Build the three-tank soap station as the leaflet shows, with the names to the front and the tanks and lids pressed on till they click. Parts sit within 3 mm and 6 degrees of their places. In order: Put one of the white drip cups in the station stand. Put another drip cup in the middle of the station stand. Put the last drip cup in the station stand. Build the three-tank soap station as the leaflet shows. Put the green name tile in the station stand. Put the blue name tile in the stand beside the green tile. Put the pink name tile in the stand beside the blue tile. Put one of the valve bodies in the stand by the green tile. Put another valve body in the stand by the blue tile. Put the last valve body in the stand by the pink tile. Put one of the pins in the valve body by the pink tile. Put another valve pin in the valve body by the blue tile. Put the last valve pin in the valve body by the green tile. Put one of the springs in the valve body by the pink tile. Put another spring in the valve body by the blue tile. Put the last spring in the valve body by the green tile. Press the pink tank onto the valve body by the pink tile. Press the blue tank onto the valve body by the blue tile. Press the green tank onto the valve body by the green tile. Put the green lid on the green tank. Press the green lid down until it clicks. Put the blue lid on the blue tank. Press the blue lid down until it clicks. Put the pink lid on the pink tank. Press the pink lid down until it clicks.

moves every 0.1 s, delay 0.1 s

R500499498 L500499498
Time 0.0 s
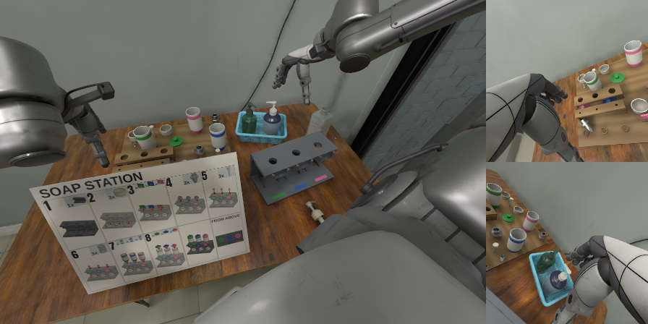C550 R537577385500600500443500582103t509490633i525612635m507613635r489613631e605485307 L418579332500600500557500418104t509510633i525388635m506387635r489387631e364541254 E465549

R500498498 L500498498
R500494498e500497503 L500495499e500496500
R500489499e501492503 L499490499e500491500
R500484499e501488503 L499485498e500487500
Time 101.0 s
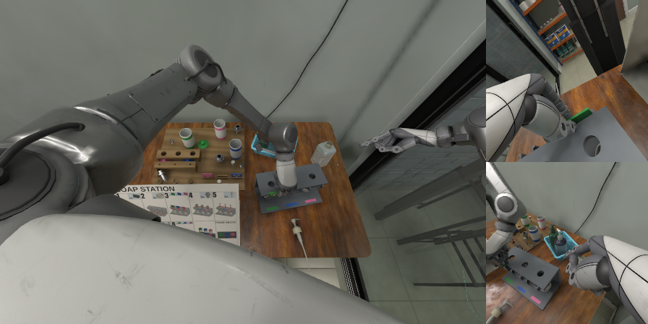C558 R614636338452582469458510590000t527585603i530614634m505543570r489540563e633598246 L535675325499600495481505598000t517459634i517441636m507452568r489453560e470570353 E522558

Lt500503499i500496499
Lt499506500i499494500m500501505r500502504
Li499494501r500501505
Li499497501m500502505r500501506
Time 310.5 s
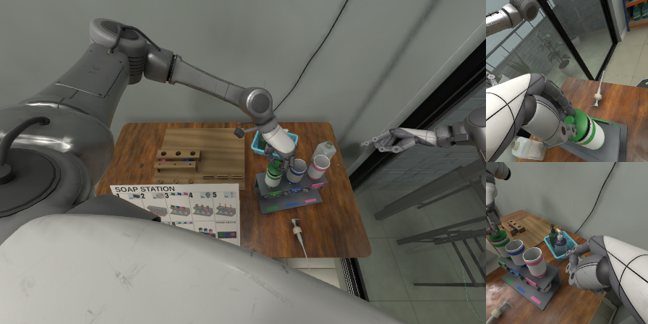C558 R614636338452582469458510590000t527585603i530614634m505543570r489540563e633598246 L529642336500600499418501558011t516463633i526436635m507436634r489454560e432559356 E522558

L499505498t501488496
L499504498t501488496
Lt501488496
Lt501488496
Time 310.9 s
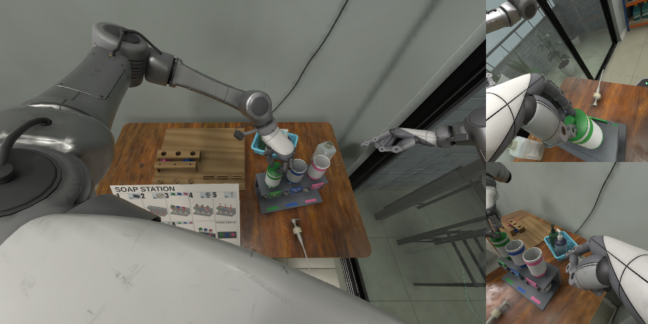C558 R614636338452582469458510590000t527585603i530614634m505543570r489540563e633598246 L529645335500600499418501558011t516463633i526436635m507436634r489454560e432560356 E522558

Lt501487497
Lt501488497
Lt500491498i499504499m499504499
Lt500497499i500501500m500501500
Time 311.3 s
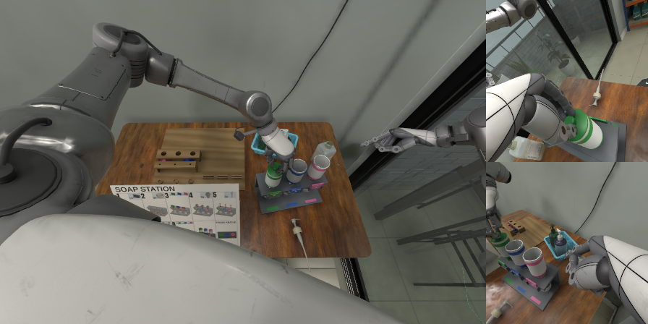C558 R614636338452582469458510590000t527585603i530614634m505543570r489540563e633598246 L529645335500600499418501558011t516464634i526436635m507436634r489454560e432560356 E522558

Lt500500499i500499500m500499500
Lt500501500
Li500499500
Lt500501500i500499500m500499500
Lt500503500i500496500m500496500
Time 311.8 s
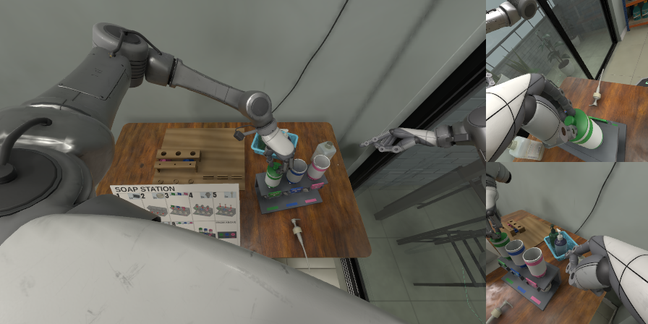C558 R614636338452582469458510590000t527585603i530614634m505543570r489540563e633598246 L529645335500600499418501558015t516465634i526434635m507434635r489454560e432560356 E522558

Lt499507500i500493500m500491500r500501504
Lr500503507
Li500496500m500495500r500503507
Li500498500r500501506
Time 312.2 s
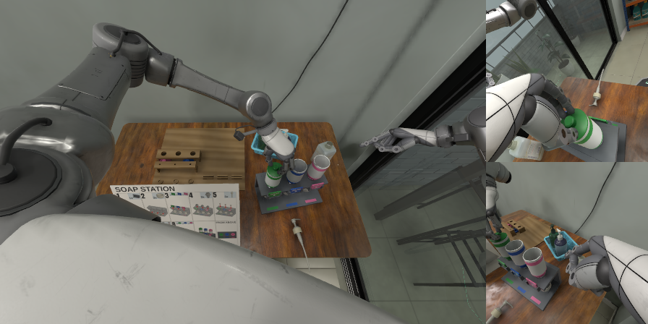C558 R614636338452582469458510590000t527585603i530614634m505543570r489540563e633598246 L529645335500600499418501558027t515471634i526428635m507427635r489455564e432560356 E522558

Lr500500504
Lr500500503
L499501499
L499503499501500501500r500500501
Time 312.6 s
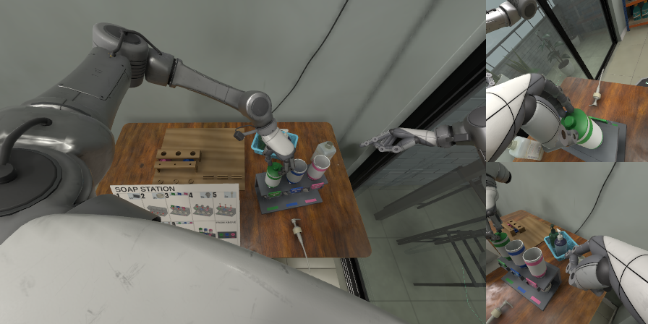C558 R614636338452582469458510590000t527585603i530614634m505543570r489540563e633598246 L529645335500600499418501558030t515472634i526426635m507425635r489456570e432560356 E522558

L499505499
L499508499m500500501
L498510500t500499500i499499501
L498511500t500494499i499500500m500501500r500500499
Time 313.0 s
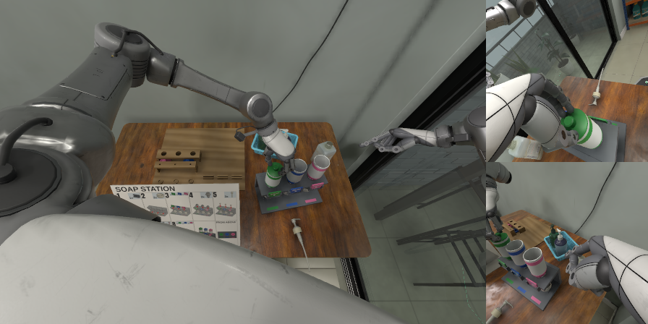C558 R614636339452582469458510590000t527585603i530614634m505543570r489540563e633598247 L529646336500600500418500558031t515474634i526427634m507426634r489456571e433560356 E522558

L497513500t501492499i499501500r500500497
Lt501492499m500501500
L498511501t501492499r500500497
L498509500t501492499r500499497
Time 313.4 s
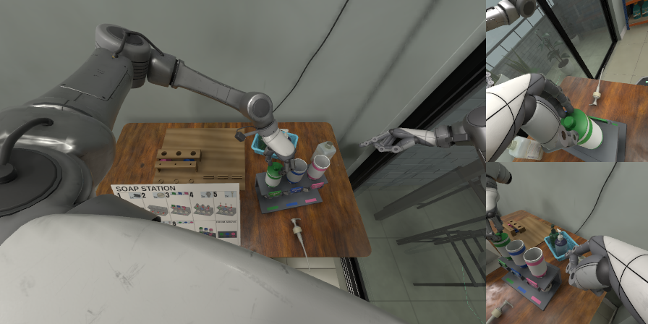C558 R614636339452582469458510590000t527585603i530614634m505543570r489540563e633598248 L530646336500600500418500558030t515474634i526427634m507427634r489456569e433561357 E522558

L498504500t501492499
L498499500t501492499
L499491500t500493499r500500499
L499484499t500494499i500503500m500501500r500500499
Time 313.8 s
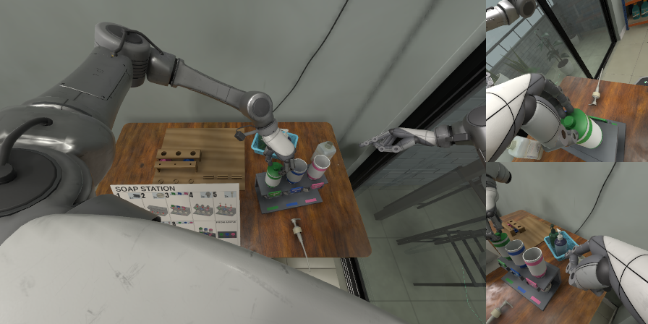C558 R614636339452582469458510590000t527585603i530614634m505543570r489540563e633598247 L529645336499600500418500558027t515471634i525427635m507427634r489455566e433560356 E522558

L499479498t499506501i501498501m500498501r500501505
L499480497
L499488499t499506501r500501505
L499496499i500499500r500500502
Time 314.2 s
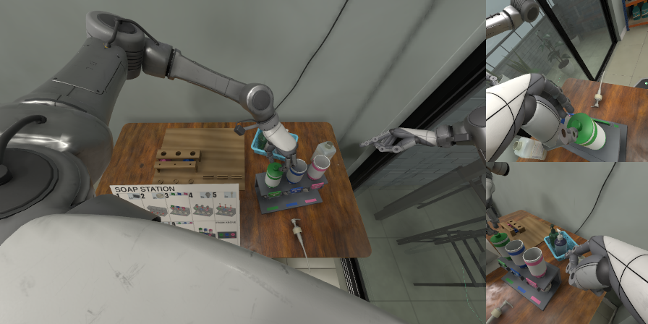C558 R614635338452582469458510590000t527585603i530614634m505543570r489540563e633598246 L529638335500600500418500558028t515471634i526427635m507426635r489456569e432555357 E522558

hold
hold
Li500499500
Lt502489500i501484501m500493502r500501502
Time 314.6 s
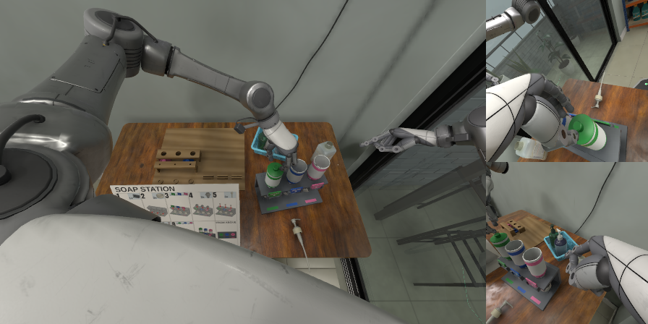C558 R614636338452582469458510590000t527585603i530614634m505543570r489540563e633598246 L529637335499600500418500558030t515473634i526426635m507426635r489456571e432554357 E522558

Lt506465495i502460496m500467504r500500521
Lt512440480i503436482m499434494r496468554
Lt513436469i502441474m498423476r493411548
Lt510454470m498450478r492391512
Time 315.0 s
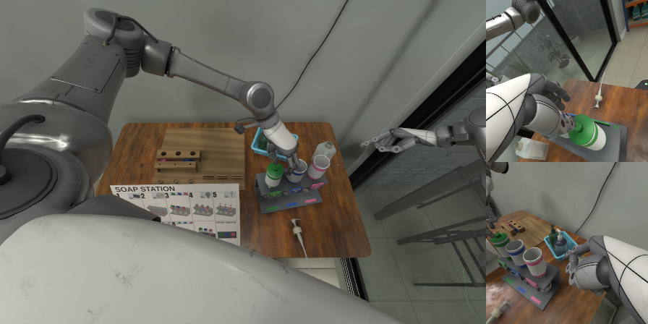C558 R614636338452582469458510590000t527585603i530614634m505543570r489540563e633598246 L529637335499600500418500558036t520441630i528387632m507392640r489456596e432554357 E522558

Lt505479484i500485488m499474480r496417480
Lt501495496
Lt500502502i500504504m500507506r500494494
Lt499505502i501514511m500557524r502534521
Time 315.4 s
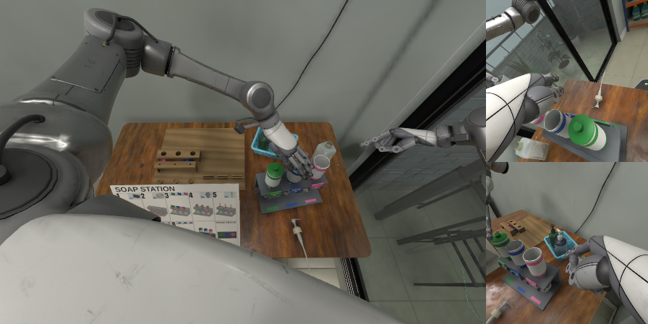C558 R614636338452582469458510590000t527585603i530614634m505543570r489540563e633598246 L529637335500600500418500558038t530398604i529349609m505338614r481345608e432554357 E522558

Lt498512499i502526518m500607500r506592514
Lt498514498i503520513m501604448r508610469
Lt498511498i502513507m501561437r506577438
Lt499505498i500509504
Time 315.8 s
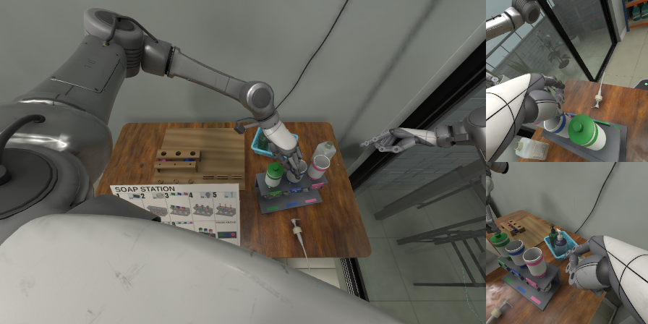C558 R614636338452582469458510590000t527585603i530614634m505543570r489540563e633598246 L529637335499600500418500558000t528407603i531372626m505443615r487434621e432554357 E522558

Lt500503500i499507503
Lr500500493
L497498500501499500500t500501499m501500497r500499495
L490493503501496502500t500501501
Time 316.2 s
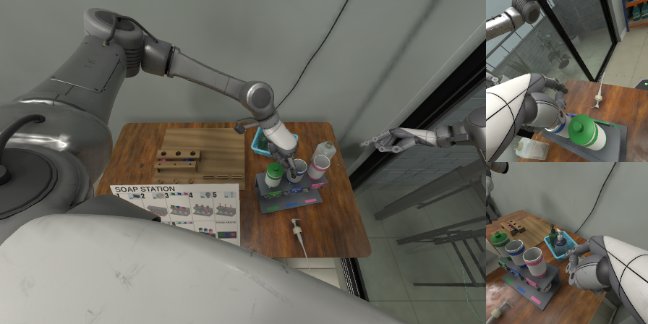C558 R614636338452582469458510590000t527585603i530614634m505543570r489540563e633598246 L529637335499600500418500558000t527413602i531381630m505458575r490461567e432554357 E522558

L480491507501493504500r500499498
L466499513501492504500t500501501m500500497
L456510517501493504500t500501500
L452517518501493504500
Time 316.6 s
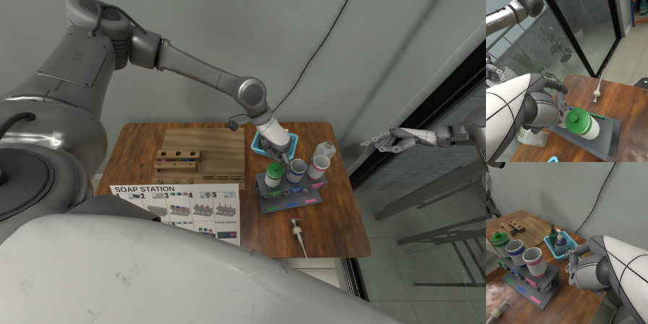C558 R613636338452582469458510590000t527585603i530614634m505543570r489540563e633598246 L521635339495600501414495551000t527414602i531381631m506457575r490460563e425549356 E522558

L452519518501493504500
L453520518502493504500m500500497
L454521518502493505500
L455521518501492505500
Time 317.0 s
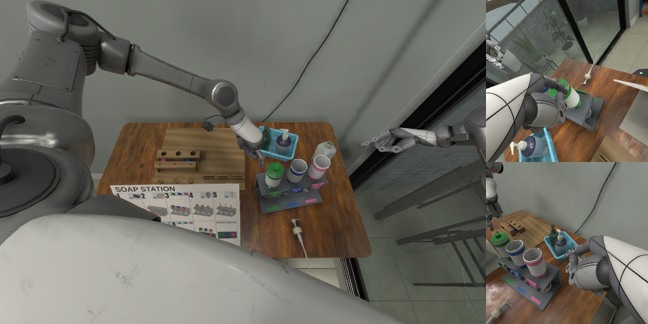C558 R614636338452582469458510590000t527585603i530614634m505543570r489540563e633598246 L501643347490599502409490541000t527414602i531381631m505457573r490460563e411550350 E522558

L455520519501492505500m501500497
L454520519502493505500
L454520518502493504500
L454520518502492504500
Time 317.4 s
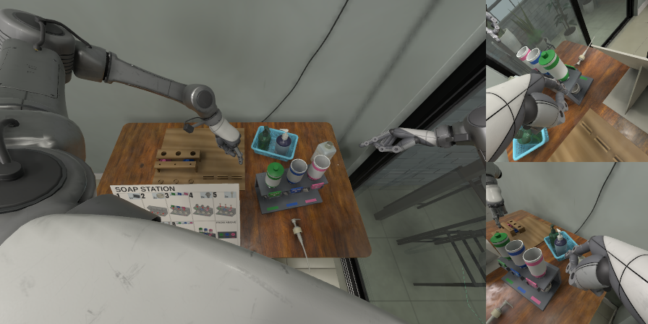C558 R614636338452582469458510590000t527585603i530614634m505543570r489540563e633598246 L481653355483598502406483531000t527414602i531381631m506457571r490460563e400551345 E522558

L454520518502492505500m500500498
L454521518502493505500
L454521518502493504500
L455520518502493504500
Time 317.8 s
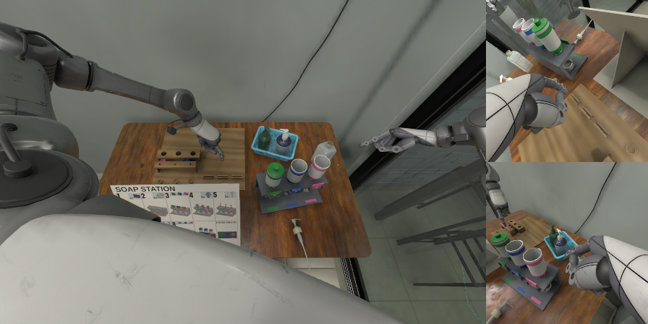C558 R614635339452582469458510590000t527585603i530614634m505543570r489540563e633598246 L462662364476597502405476520000t527414602i531381631m506457571r490460563e392553339 E522558

L454520518502493505500
L455520518502493504500
L456520517501494504500
L458520516501494504500
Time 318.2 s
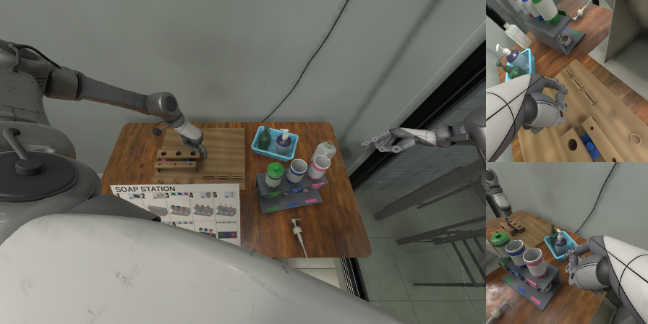C558 R614636339452582469458510590000t527585603i530614634m505543570r489540563e634598246 L442671372471596501405471509000t527414602i531381631m506457571r490460563e387557335 E522558

L463520515502494504500
L473519511502494504500
L484515506502495503500
L494507502502497502500
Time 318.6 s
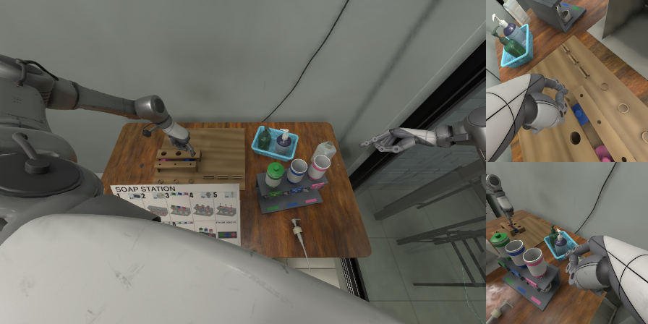C558 R614635339452582469458510590000t527585603i530614634m505543570r489540563e634598246 L426679378466594499406466500000t527414602i531381631m506457571r490460563e386563332 E522558

L499501499
hold
hold
L500499499
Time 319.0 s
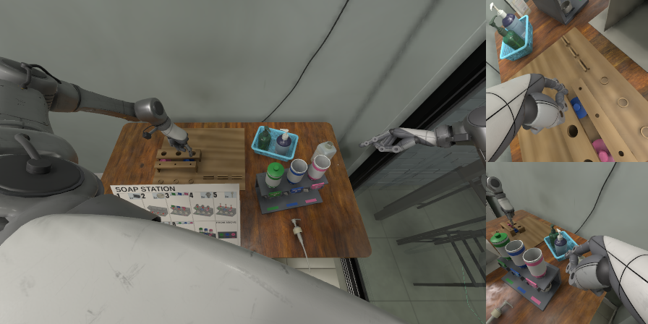C558 R614636339452582469458510590000t527585603i530614634m505543570r489540563e634598246 L424682379464593499407464497000t527414602i531381631m506457571r490460563e386564332 E522558

hold
R501499498
hold
hold
L500500499
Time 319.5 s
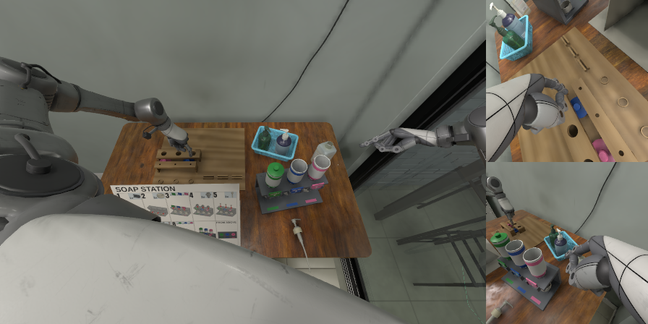C558 R614635338452582469458510590000t527585603i530614634m505543570r489540563e634598246 L424682379464593499407464497000t527414602i531381631m506457571r490460563e386564332 E522558

L499508499
L498517499
L498520499502500500500
L499518499504501500500
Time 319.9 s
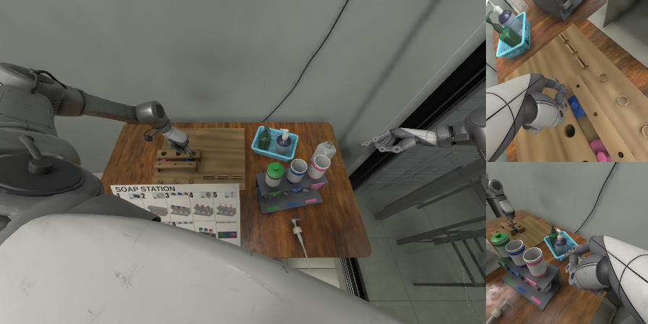C558 R614635338452582469458510590000t527585603i530614634m505543570r489540563e634598246 L424687380464593499407464497000t527414602i531381631m506457571r490460563e387568332 E522558

L498514498509502500500
L499511497513503501500
L499509497515503501500
L499507497514503500500
